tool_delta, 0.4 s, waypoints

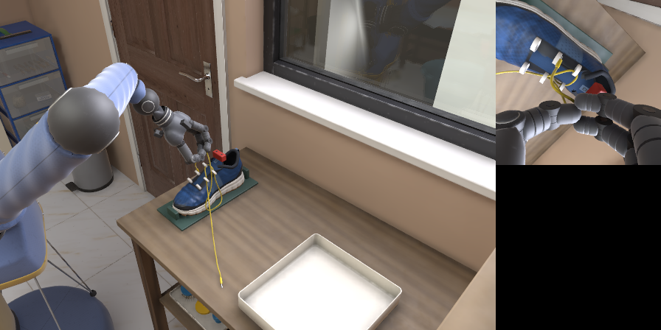R -151 775 1132, 56 80 19, 19 -35 92, 0, tips 0 -8 157, 15 5 159, -15 5 159. Base. Camera 961, -1 59 81, 100 2 0

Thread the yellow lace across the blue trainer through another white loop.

R505492508500500499501t500504496i500497498m500496498 B500500500
